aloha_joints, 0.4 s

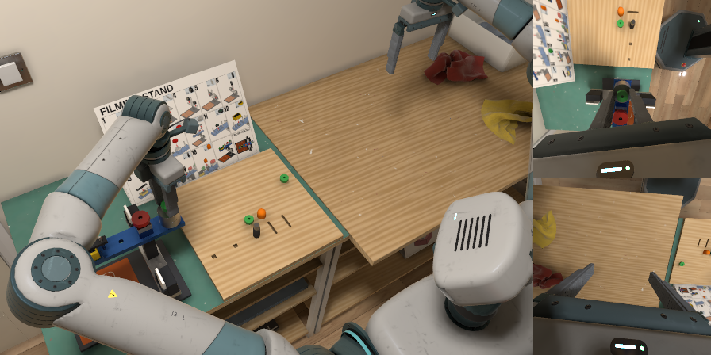R joints 123 40 -108 64 -70 104 -158, 682 -399 348, 0 0 -100, 0 100 0, 128. L joints 133 49 -123 101 117 -87 151, 572 329 267, 0 0 -100, -96 -29 1, 35. Torso joints 621. Camera -92 431 1123, 57 -30 -76, -44 -90 2
[2.320, 0.847, -2.142, 1.766, 2.040, -1.516, 2.628, 0.27, 2.139, 0.706, -1.878, 1.120, -1.220, 1.821, -2.750, 1.00, 0.621]

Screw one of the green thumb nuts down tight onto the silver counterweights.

[2.322, 0.847, -2.144, 1.767, 2.041, -1.515, 2.638, 0.00, 2.139, 0.707, -1.878, 1.120, -1.220, 1.821, -2.750, 1.00, 0.621]
